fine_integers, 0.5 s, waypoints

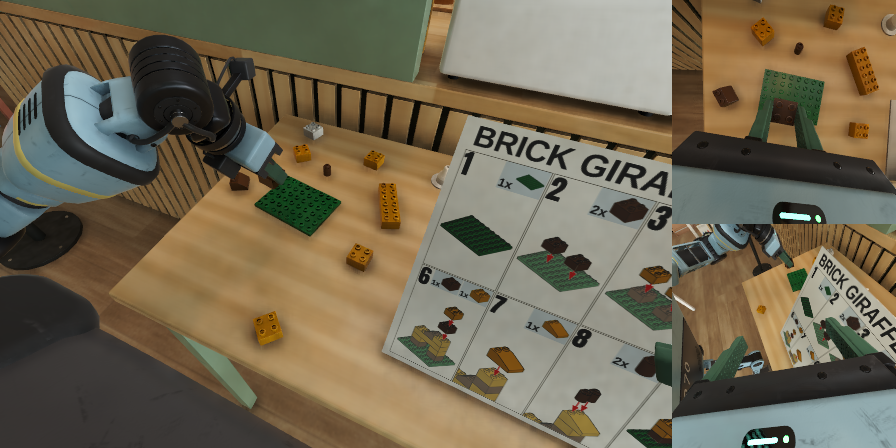R 382 -114 275, 20 79 -57, 97 -25 -1, 110. L 531 296 94, 48 -9 -87, -18 -98 0, 30. Base. Camera 212 32 436, 59 27 -76, 42 -91 0
38214,-11390,27485,-18744,-14530,-9705,11000,53118,29614,9409,29805,-2775,7860,3045,0,0,0

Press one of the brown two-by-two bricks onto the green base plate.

38211,-11386,27483,-18746,-14530,-9703,11000,54350,30549,4505,29863,-2521,7882,3,13,12,-2
